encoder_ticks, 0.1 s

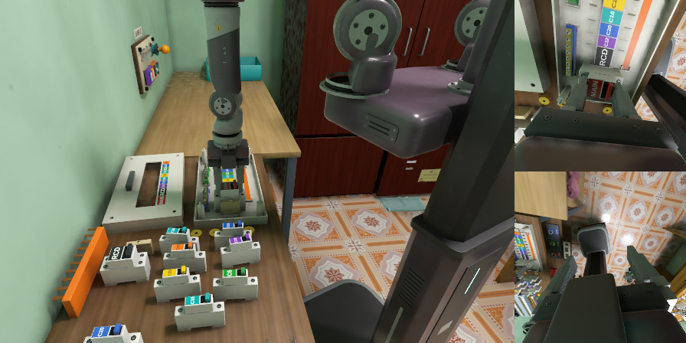R joints -8 11 3 117 0 48 8, 387 -143 371, 0 0 -100, 0 -100 0, 94. L joints 52 25 62 94 5 -1 103, 221 393 72, 0 0 -100, -35 -94 0, 44. Torso joints 827. Base. Camera -372 630 502, 75 -40 -52, -46 -89 2
1960,2178,2088,3382,2048,2593,2135,94,2636,2336,2752,3113,2102,2041,3222,44,827,0,0,2048

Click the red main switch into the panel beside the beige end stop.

1960,2178,2088,3382,2048,2591,2136,94,2635,2358,2713,3134,2102,2045,3223,56,827,0,0,2048
